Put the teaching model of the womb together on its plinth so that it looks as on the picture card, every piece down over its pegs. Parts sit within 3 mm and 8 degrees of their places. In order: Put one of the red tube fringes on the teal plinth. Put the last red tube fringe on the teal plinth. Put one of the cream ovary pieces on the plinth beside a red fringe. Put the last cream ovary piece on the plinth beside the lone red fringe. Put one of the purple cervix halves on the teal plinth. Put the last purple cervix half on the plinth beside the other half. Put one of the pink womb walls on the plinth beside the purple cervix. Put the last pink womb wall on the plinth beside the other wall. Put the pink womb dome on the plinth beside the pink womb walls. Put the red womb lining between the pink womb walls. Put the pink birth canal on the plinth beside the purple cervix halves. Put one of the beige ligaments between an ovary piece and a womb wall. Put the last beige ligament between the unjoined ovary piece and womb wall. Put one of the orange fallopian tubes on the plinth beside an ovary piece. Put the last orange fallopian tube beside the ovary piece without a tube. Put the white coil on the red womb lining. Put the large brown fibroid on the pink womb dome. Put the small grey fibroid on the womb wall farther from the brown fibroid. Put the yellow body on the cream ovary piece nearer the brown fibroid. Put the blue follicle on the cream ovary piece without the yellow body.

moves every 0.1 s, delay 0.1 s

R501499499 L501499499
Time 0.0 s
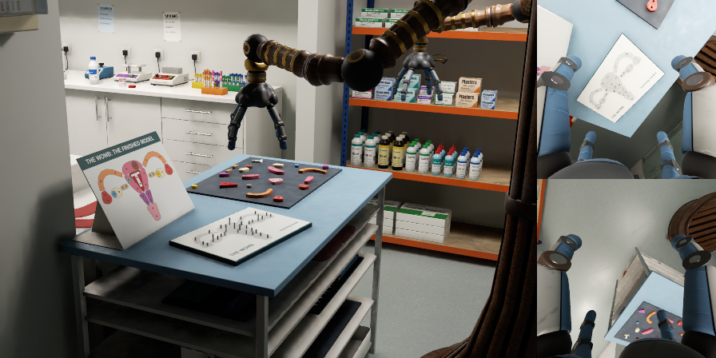C517 R659617962500600500434500425195t500390679i609500679m500609679r391500679e750525914 L491620758500600500566500575196t500610679i610500679m500390679r390500679e562556681

Ri503500499r497500499
Ri513500494r487500494
Ri523500489r477500489
Ri526500486r474500486
Ri521500486r479500486
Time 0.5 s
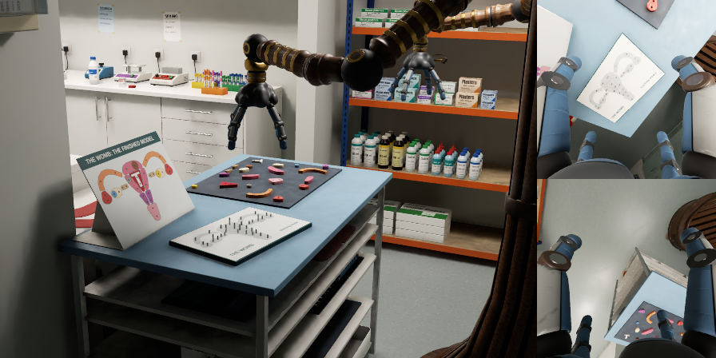C517 R659617962500600500434500425195t500390679i632500669m500609679r368500669e750525914 L491620758500600500566500575196t500610679i610500679m500390679r390500679e562556681

Ri513500490r487500490
Ri505500496r495500496
Ri505500496r495500496
Ri504500496r496500496
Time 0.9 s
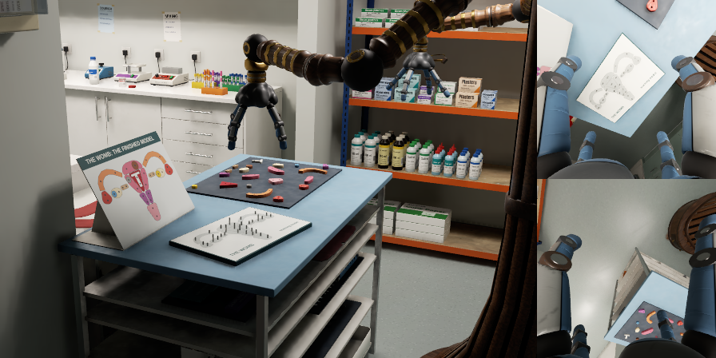C517 R659617962500600500434500425195t500390679i644500660m500609679r356500660e750525914 L491620758500600500566500575196t500610679i610500679m500390679r390500679e562556681

R503496496t500506500m500494500 L504495499
R506492492t500512500m500489500 L509489498
R512484484t500511500m500489500 L518477496
R518474475t500509500m500489500 L528464494e503494485
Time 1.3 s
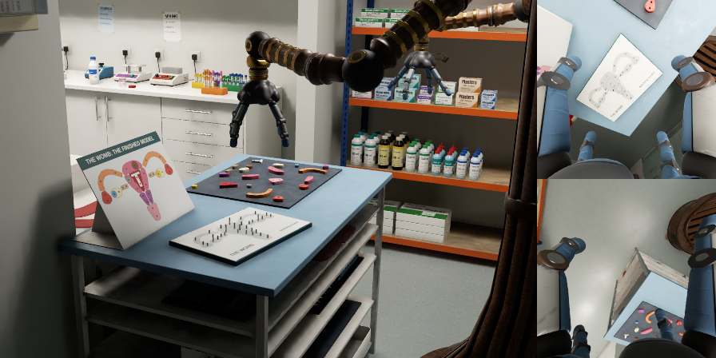C517 R661613958500600500434500425178t500401679i642500661m500599679r358500661e755524913 L495615758500600500566500575196t500610679i610500679m500390679r390500679e564557679

R523467469t500506500m500489500 L535455493500501500500e495475474
R525465466t500505500m500489500 L537452492e486454466
R525464464t500505500m500489500 L538451492e486453469
R525463464t500507500m500489500 L539451493e493469480
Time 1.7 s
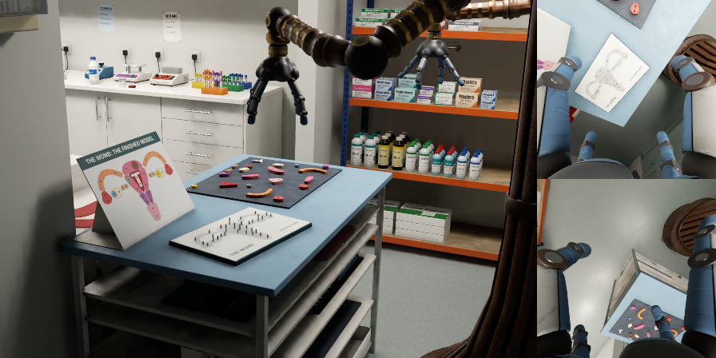C517 R671598944499600501434501425156t500409679i642500661m500585679r358500661e770518909 L511595755498600500566501575196t500610679i610500679m500390679r390500679e562542664

R524464465t500508500m500489500 L539450494e498483488
R522467468t500508500m500489500 L538450494500501498500e498485491
R519474474t500508500m500489500 L538451493e494473488
R513481482t500508500m500488500 L536453493e489450481
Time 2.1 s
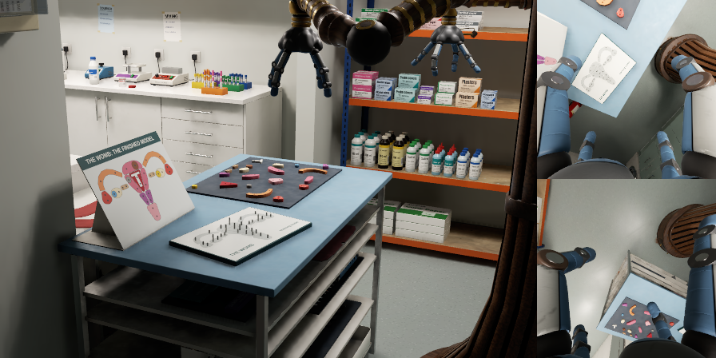C517 R681584930499600501434501425133t500420679i642500661m500572679r358500661e782511903 L527573752498600500567501574196t500610679i610500679m500390679r390500679e562533657

R507489490t500508500m500488500 L530461494e488442483
R503496496t500508500m500488500 L521473496e492452487
Rt500508500m500488500 L511486498e495469494
Rt500511500m500487500 L504495499e497486499
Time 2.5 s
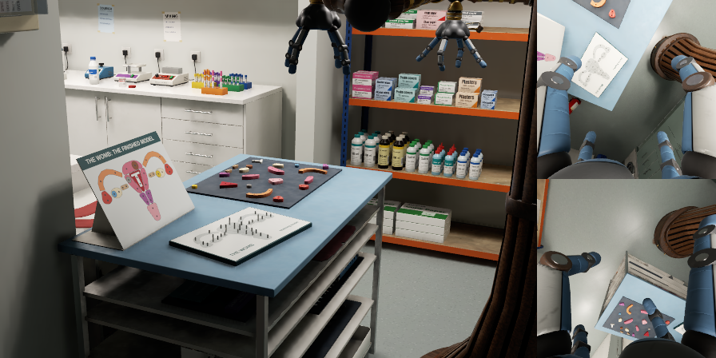C517 R682582928500600500434500425108t500430679i642500661m500557679r358500661e784510903 L537561750499600500567501574196t500610679i610500679m500390679r390500679e559513651

Rt500512500m500487500
Rt500512500m500487500 L501499499
Rt500513499m500487499
Rt500513499m500494499
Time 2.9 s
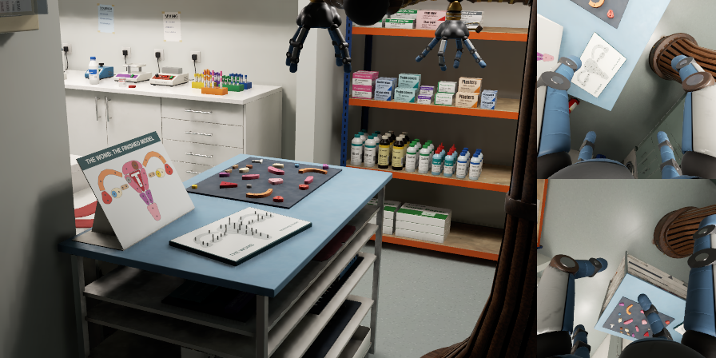C517 R682582928500600500434500425076t500446679i642500661m500541679r358500661e784510903 L537561751500600500567500574196t500610679i610500679m500390679r390500679e559512651

Rt500513500m500494500
R502499498t500511500 L502499498
Rt500507500m500499500 L502499498
Rt500505498i503500497m500490496r497500497
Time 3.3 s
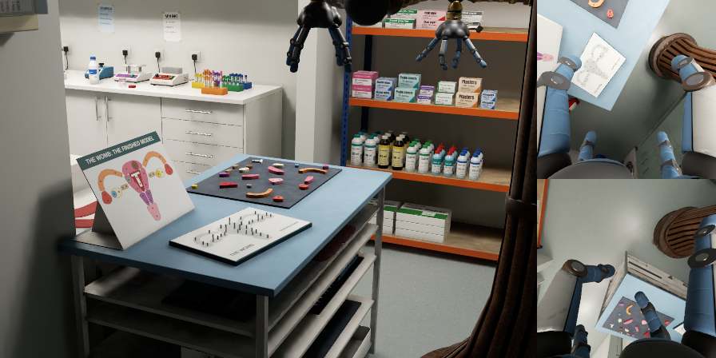C517 R683582928500600500434500425056t500460679i642500661m500536679r358500661e784510902 L537561750500600500567500574196t500610679i610500679m500390679r390500679e559512650

R501499498t500501500i504500496m500499500r496500496
Rt500501500m500499500
R501499499t500507498i502500498m500492497r498500498
Rt500500501i505500496m500502501r495500496 B502500505
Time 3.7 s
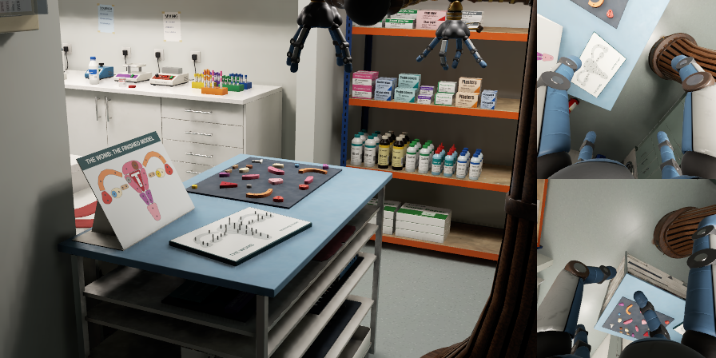C517 R683582927500600500434500425048t500464678i641500662m500531677r359500662e784510902 L537561750500600500567500574196t500610679i610500679m500390679r390500679e559512650

Rt500499500m500501500 B505501514
Rt500499501i505500496m500506502r495500496 B508501524
Ri504500496r496500496 B512502533
Rt500501501i502500498r498500498 B516503543
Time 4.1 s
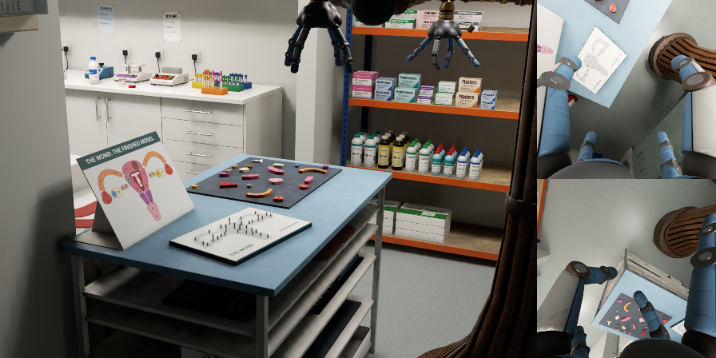C517 R668582928500600500439500420050t500464678i645500659m500534678r355500659e771510910 L536560741500600500562500579196t500610679i610500679m500390679r390500679e563512643

B519504552
B521504560
B523504566
B525505571
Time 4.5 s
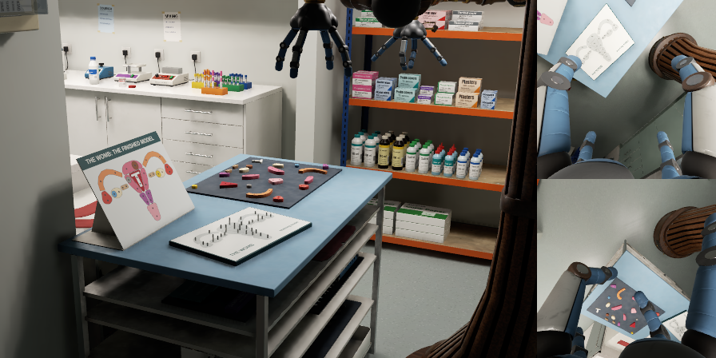C517 R628582924500600500455500411051t500464679i646500658m500534678r354500658e733510925 L531561717500600500547500588196t500610679i610500679m500390679r390500679e577512625

B527505575
B527506577
B528506578
B528506578
